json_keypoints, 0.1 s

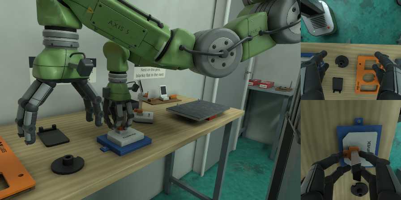R 443 174 63, 1 -2 -100, -97 25 -1, 34, tips 19 -24 147, 18 26 147, -18 7 142, -18 -7 142. L 373 440 161, 0 0 -100, 25 97 0, 118, tips 19 67 147, 18 -67 147, -18 -67 147, -18 67 146. Base. Camera 53 697 318, 44 -86 -24, -88 -47 7
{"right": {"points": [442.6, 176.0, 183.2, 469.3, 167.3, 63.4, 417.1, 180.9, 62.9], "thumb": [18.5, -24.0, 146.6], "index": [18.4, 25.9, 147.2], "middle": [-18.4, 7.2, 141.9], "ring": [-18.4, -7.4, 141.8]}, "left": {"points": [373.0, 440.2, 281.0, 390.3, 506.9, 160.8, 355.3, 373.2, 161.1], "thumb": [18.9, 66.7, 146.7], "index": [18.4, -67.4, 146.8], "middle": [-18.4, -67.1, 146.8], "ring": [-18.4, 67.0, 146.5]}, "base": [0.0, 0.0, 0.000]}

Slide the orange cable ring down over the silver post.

{"right": {"points": [441.7, 176.3, 181.5, 461.9, 169.3, 61.7, 422.9, 179.5, 61.3], "thumb": [18.5, -23.2, 146.1], "index": [18.4, 23.8, 146.6], "middle": [-18.4, 6.6, 141.7], "ring": [-18.4, -6.8, 141.6]}, "left": {"points": [372.9, 440.3, 281.0, 390.2, 507.2, 160.9, 355.2, 373.2, 161.0], "thumb": [18.9, 67.6, 146.7], "index": [18.4, -67.4, 146.9], "middle": [-18.4, -67.1, 146.7], "ring": [-18.4, 67.5, 146.5]}, "base": [0.1, -0.1, 0.000]}
